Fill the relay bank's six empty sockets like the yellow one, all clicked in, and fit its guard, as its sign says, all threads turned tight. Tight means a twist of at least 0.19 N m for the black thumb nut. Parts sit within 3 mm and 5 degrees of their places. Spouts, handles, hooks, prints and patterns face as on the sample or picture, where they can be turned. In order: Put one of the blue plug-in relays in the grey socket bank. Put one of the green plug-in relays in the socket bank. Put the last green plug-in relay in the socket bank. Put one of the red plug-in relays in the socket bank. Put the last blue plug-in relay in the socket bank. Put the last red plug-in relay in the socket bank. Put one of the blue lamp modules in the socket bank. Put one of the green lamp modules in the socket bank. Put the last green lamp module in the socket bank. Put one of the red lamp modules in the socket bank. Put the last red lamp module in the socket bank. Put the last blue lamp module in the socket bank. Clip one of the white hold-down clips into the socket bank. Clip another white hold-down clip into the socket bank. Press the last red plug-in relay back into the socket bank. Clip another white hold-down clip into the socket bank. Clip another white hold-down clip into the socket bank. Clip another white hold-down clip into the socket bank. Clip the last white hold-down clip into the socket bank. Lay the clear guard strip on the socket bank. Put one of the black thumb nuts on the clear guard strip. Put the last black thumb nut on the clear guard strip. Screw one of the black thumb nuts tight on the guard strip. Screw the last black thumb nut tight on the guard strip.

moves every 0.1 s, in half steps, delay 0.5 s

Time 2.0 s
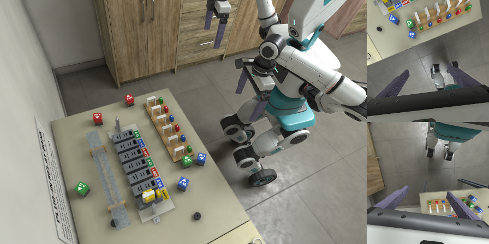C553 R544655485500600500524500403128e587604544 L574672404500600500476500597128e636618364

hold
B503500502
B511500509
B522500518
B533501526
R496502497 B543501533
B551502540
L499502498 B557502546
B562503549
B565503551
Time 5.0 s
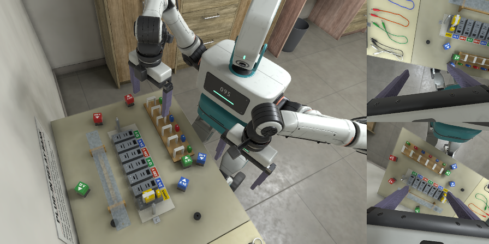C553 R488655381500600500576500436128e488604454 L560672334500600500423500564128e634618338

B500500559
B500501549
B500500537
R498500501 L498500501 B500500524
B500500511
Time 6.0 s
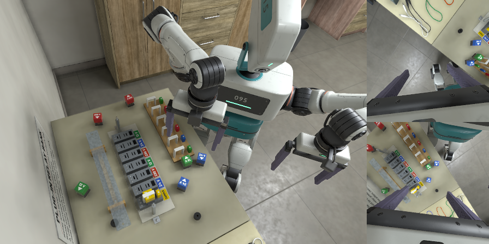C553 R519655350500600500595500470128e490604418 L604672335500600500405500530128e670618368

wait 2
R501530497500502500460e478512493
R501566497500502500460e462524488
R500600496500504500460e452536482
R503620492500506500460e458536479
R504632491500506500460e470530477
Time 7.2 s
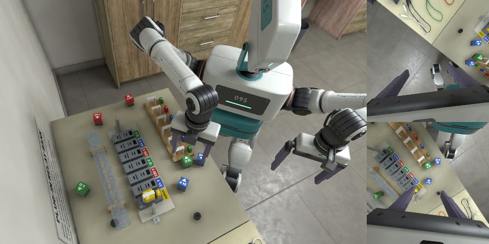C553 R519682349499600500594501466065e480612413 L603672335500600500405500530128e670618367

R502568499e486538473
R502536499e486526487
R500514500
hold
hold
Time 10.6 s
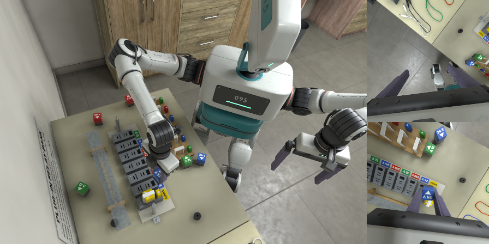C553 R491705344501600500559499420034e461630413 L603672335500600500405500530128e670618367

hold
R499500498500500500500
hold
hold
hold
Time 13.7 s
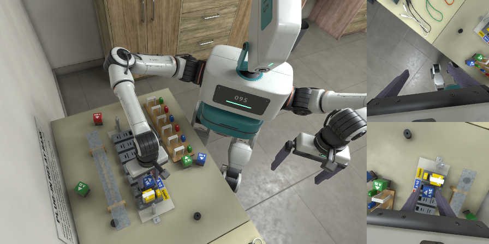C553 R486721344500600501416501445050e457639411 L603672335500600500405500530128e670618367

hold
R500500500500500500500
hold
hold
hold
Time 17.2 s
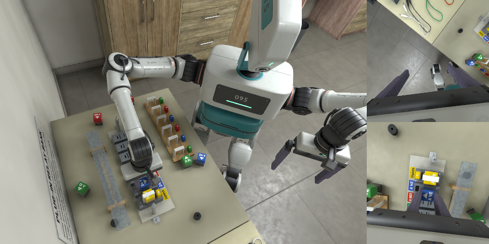C553 R481726343500600499411500455034e455644412 L603672335500600500405500530128e670618367

hold
hold
hold
hold
hold
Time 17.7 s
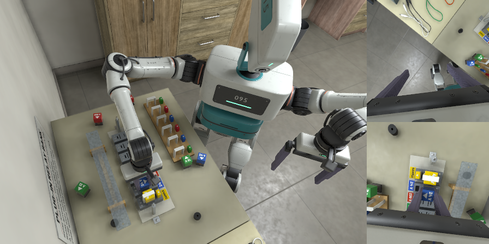C553 R481726343500600499411500454034e455644412 L603673335500600500405500530128e670618367

hold
R500472500
R498442501500502500508
R485422501497506499500
R465422502494514496500
R428444503484534495500e476492559
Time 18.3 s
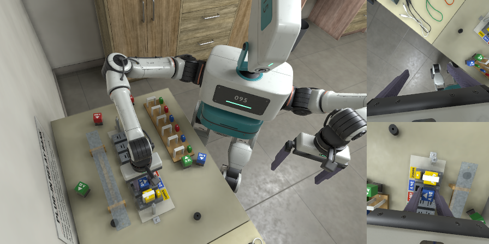C553 R481726343501600500411501454042e455644412 L603672335500600500405500530128e670618367

R394474504477554494500
R375498505472562494500
R371514503470562498500
R371524503470562502500e469552572
R375530501471562506500
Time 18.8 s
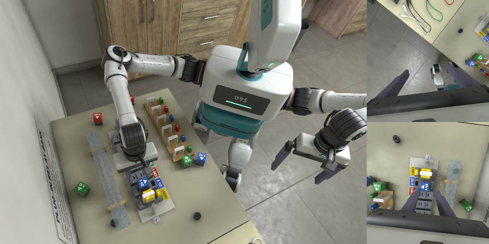C553 R473708343502600493406500467050e452639420 L603672335500600500405500530128e670618367

R391540497479550506500
R415544492486534507500
R450536490492518506500
R482524491e497514495
R497512495e497514495
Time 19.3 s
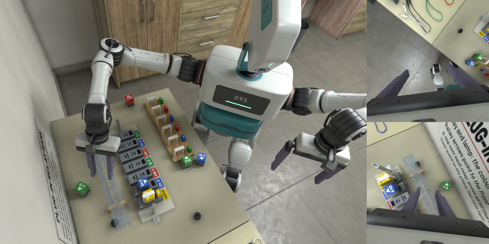C553 R438712344492594467403501525050e443651441 L603672335500600500405500530128e670618367

R499504498500500500500e499506498
hold
hold
hold
R497516495
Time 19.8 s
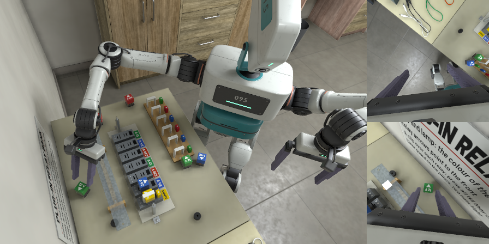C553 R426720342484591463408500540050e442656442 L603672335500600500405500530128e670617367

R494534488
R491548482500498500500
R492548479500498500500
R494538483
R496524488
R498510496
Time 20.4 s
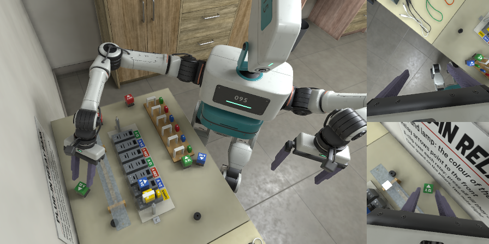C553 R425722341484591462408500540050e442656441 L603672335500600500405500530128e670618367

hold
hold
R500500500500500500474
hold
hold
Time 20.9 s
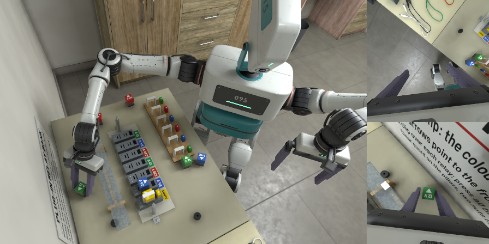C553 R424732337484591463408500539050e442658436 L603672335500600500405500530128e670618367

hold
hold
hold
hold
hold
R504470503
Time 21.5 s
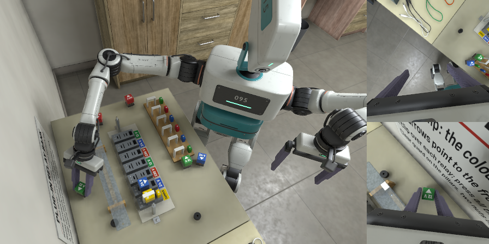C553 R424732337484591462408500539034e442658436 L603672335500600500405500530128e670618367

R509442504500492500500
R525430510500460500500
R542436517500424500500
R555450524500406500500e497498526
R563464531502402499500
R567476535502402499500
R569486539500402500500
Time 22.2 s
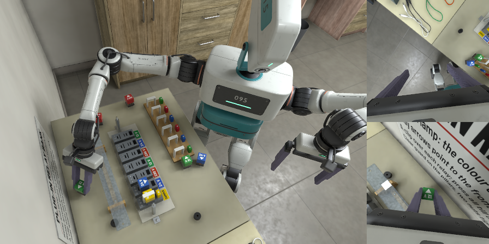C553 R425724338486591462406500534034e442657439 L603672335500600500405500530128e670618367

R568492542500402500500
R568496542500402500500
R566500542500402500500e505490466
R564504546502402499500e508488462
R562506547502402499500e509492460
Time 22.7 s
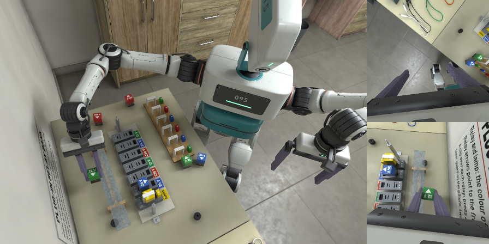C553 R441713346521591465414500449034e442658443 L603672335500600500405500530128e670617367

R559512546500404500500e508496462
R555522542500416500500
R547530535500436500500
R527530522500464500500
R511524508
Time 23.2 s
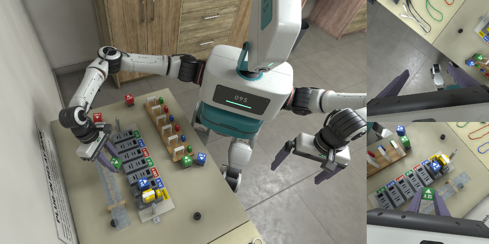C553 R459713358540591496489500401034e443656434 L603672335500600500405500530128e670618367

R501514502
hold
hold
hold
hold
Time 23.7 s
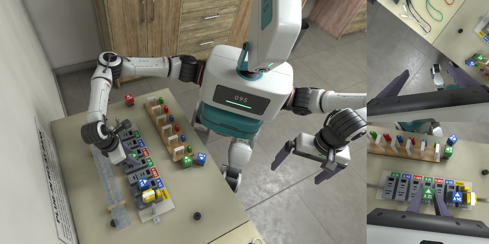C553 R471719367536591519546500411034e444657429 L603672335500600500405500530128e670617367

R500506500
R500512500
R500514500499500503500
R499514498
R500514500500500500500
R500516500
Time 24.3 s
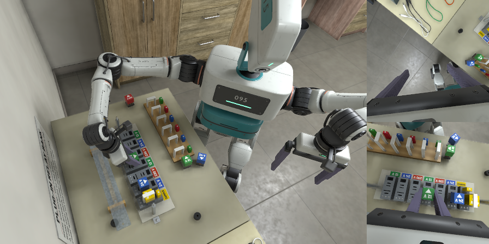C553 R471721367536591518545500411034e444658430 L603672335500600500405500530128e670617367

R498522501
R498528501
R498536501
R498540501
R498542501
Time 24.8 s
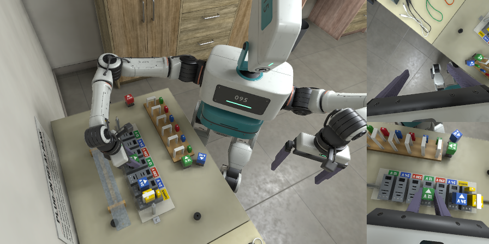C553 R471724367536592518546500411034e443659430 L603672335500600500405500530128e670617367

hold
hold
hold
R498516501
R498502501501500502510
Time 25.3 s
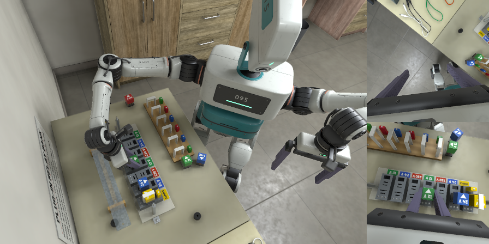C553 R471726367536592518546500411034e443660429 L603672335500600500405500530128e670617367

R500498500501500502508
hold
hold
hold
hold
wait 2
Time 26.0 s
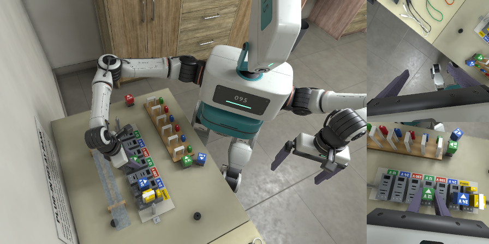C553 R471726367536592518546500411034e443660430 L603672335500600500405500530128e670618367

R500468500e503482501
R500432500
R500398500
R500384500
R500402500
R500434500
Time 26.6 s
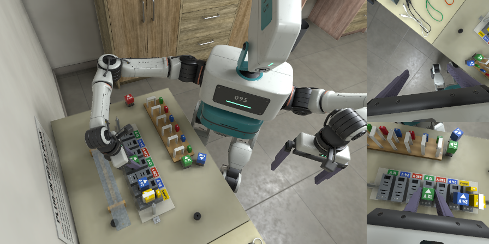C553 R471725367535592519546501411042e444658430 L603672335500600500405500530128e670618367

R500468500
hold
hold
hold
hold
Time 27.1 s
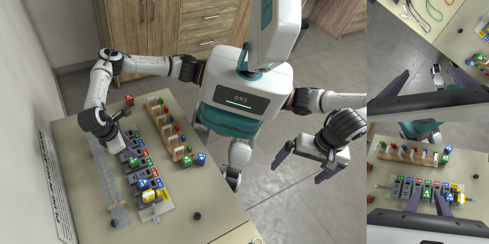C553 R471699367535592518545500411042e446650428 L603672335500600500405500530128e670618367

B500500499
B500500493
B500500480
R498500501 B500500465
L497500499 B500500453
R499500503 B500500443
R499500503 L498500501 B500500435
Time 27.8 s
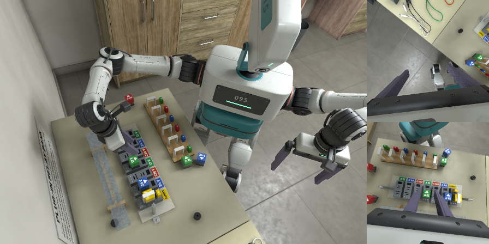C553 R471696367535592518545501411042e446650429 L603672335500600500405500530128e669618367

B500500429
B500500427
B500500429
L500500500 B500500434
B500500441
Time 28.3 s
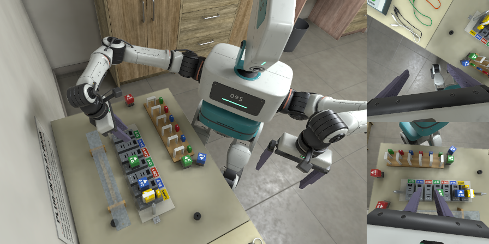C553 R460696386538592512530501405042e445650455 L585672332500600500411500545128e653618351

B500500450
B500500461
L502500499 B500500475
R501500497e502492499 B500500490
R500500496 L504500498
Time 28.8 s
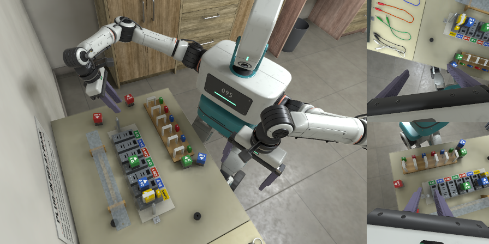C553 R449696420540592502504500400042e453650489 L555672335500600500426500567128e627617335

hold
hold
hold
R521504485501498502508 L519500488
R546510463500496504500 L540500473
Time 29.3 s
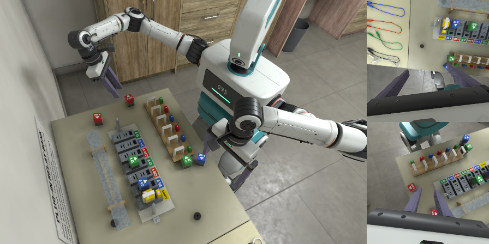C553 R447696434539592498493500400042e458649499 L544672338500600500433500575128e618617332

R570514444500490509500 L566502458
R586518431500484513500 L583502447
R594520425499480516500e498474447 L591502440
R596520424498482514500e500472437 L592502438
R596520424498482514500e502472425 L589502441
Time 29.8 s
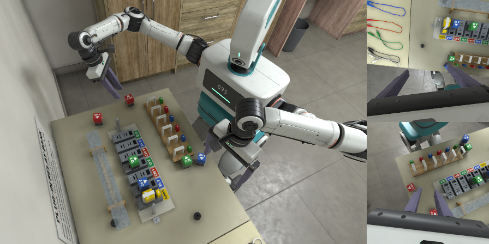C553 R450697431539592499495501400042e457649497 L547672336500600500433500574128e623620331

R595522422497482515500e507472413 L581502448
R594520421495482516500e514474408 L559500461
R594520421494482514500e523476399 L535500476
R594524421496482513500e531476394 L517500489
R594526421494482514500e541480391
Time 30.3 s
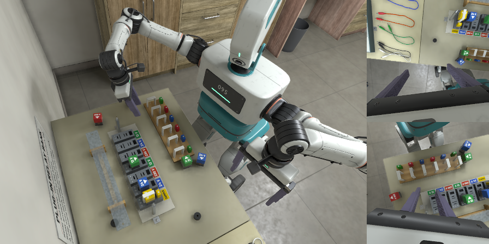C553 R475702412526597504510501400050e457643482 L570673321499600501433499575128e642635327

R594528421494480514500e550486391
R591532422493482513500e558492394
R580538432494486510500
R564542445495492507500
R536536466
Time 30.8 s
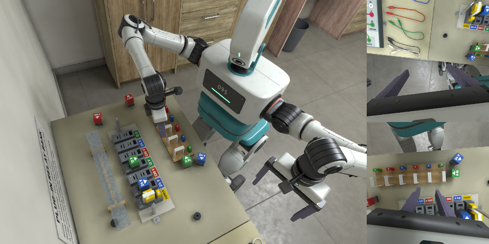C553 R501709391510599504527501404050e465636453 L582673314500600500433500575128e647641327

R513526486
R499514498
hold
hold
R500498500500498500500
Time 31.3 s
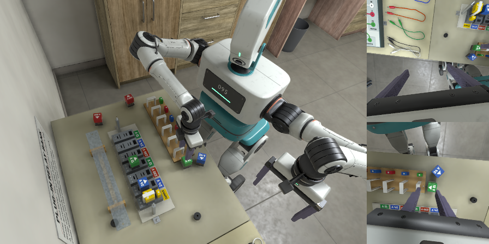C553 R523719373500600501539501408050e478637431 L582673314500600500433500575128e647640327

hold
R500500500500500500500
R499504498
R499528498
R500550500500498500500
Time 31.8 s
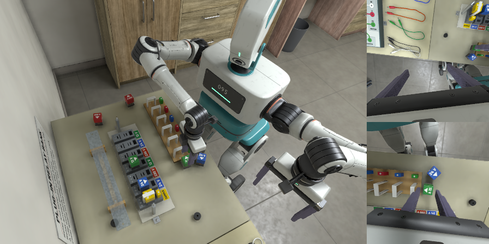C553 R523721373500600500540500408050e478638430 L582673314500600500433500575128e647640327

R501552502
R500540500
R500524500
hold
hold
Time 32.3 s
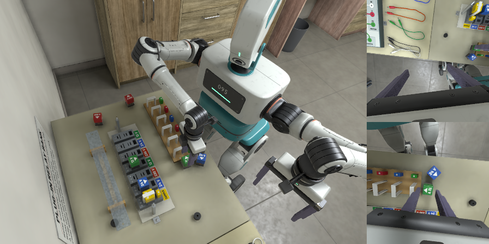C553 R523727372500600500540500408050e477641429 L582673314500600500433500575128e647640327

R500500500500500500474
hold
hold
hold
hold
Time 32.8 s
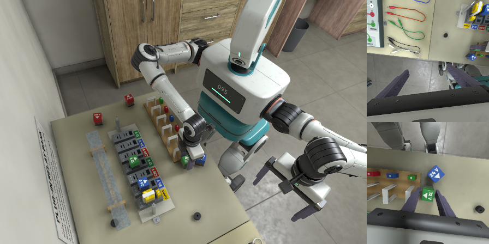C553 R523732372500600500541500409050e477643428 L582673314500600500433500575128e647640327

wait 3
R498470501
R495438503500502500500
R481406507500514500500e499450534
R464390514500530500500e495442547
R440394524500548500500e485446564
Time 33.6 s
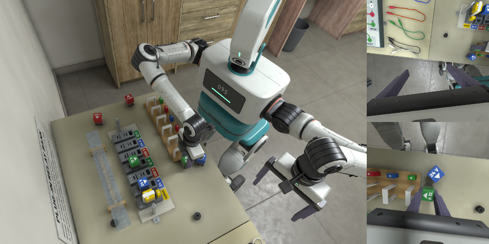C553 R523732373500600500541500409034e477643428 L582673314500600500433500575128e647640327

R416414534500562500500
R398442543502568499500
R387464546502570499500
R381486549501570502500
R380500550501570502500e474500576
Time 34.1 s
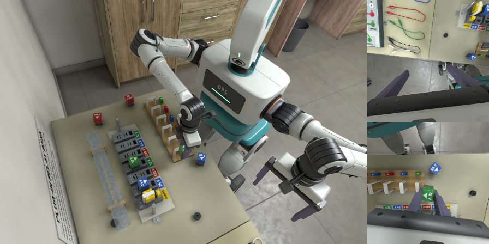C553 R513706376500600499514499401034e475631439 L582673314500600500433500575128e647640327

R379512548501568502500e478506567
R379522548501568502500e479514560
R385538547501568502500e479522551
R394552543501566502500e481526541
R418568533501546502500e481532525
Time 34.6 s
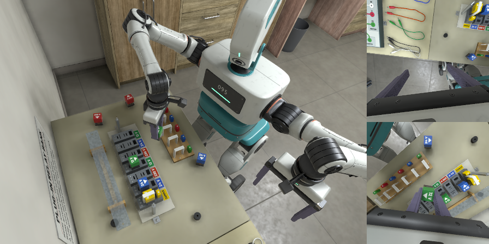C553 R484700388501600500455500411034e466628461 L582673314500600500433500575128e647640327

R446576521500524500500e482534514 L499500498
R474560511500510500500e488524504
R493536504 L500500500
R502514499499500503500
hold
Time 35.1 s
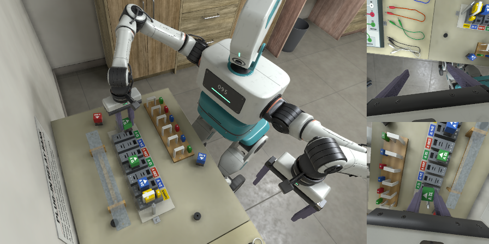C553 R455712400500600500413500451034e460635474 L582673314500600500433500575128e647640327

hold
hold
hold
R500506500
R500512500
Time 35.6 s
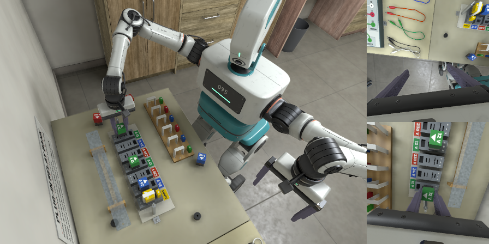C553 R452721401500600500411500455034e459639475 L582673314500600500433500575128e647640327

R500516500
R500514500
R500514500
R500516500
R500520500
R500528500
R500536500
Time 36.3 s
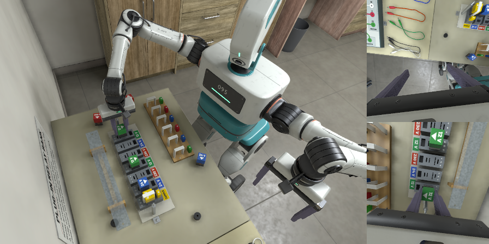C553 R452723401500600500411500455034e458640474 L582673314500600500433500575128e647640327

R498540501
R498540501501500497500
hold
hold
R500514500
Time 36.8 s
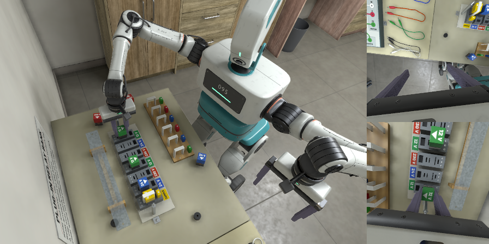C553 R452725401499600500411499455034e458641474 L582673314500600500433500575128e647640327

R500500500500500500510
R500496500500500500508
hold
hold
hold
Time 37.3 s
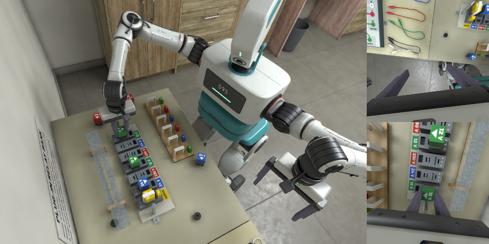C553 R452726401500600500411500455034e458641474 L582673314500600500433500575128e647640327

hold
hold
hold
R500472500
R497442504500500500508
